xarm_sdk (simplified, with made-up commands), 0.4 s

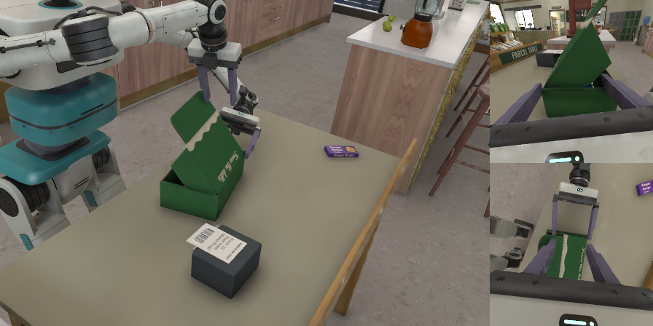R 434 178 1076, 3 28 -96, 98 16 7, 66. L 448 211 908, 20 -97 -16, -97 -22 12, 128. Base. Camera 919 -759 1543, -32 78 -54, 89 44 10
right.set_servo_cartesian([434.1, 178.0, 1076.0, 175.6, -15.8, 100.6])
right.set_gripper_position(438)
left.set_servo_cartesian([448.4, 210.5, 908.0, 143.8, -78.5, -41.6])
left.set_gripper_position(850)
base.move(0.0, 0.0, 0.0)

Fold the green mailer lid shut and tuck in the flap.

right.set_servo_cartesian([405.9, 174.2, 1039.6, 175.5, -15.8, 100.7])
right.set_gripper_position(439)
left.set_servo_cartesian([448.0, 211.8, 907.9, 144.2, -78.5, -42.0])
base.move(0.1, 0.0, 0.0)
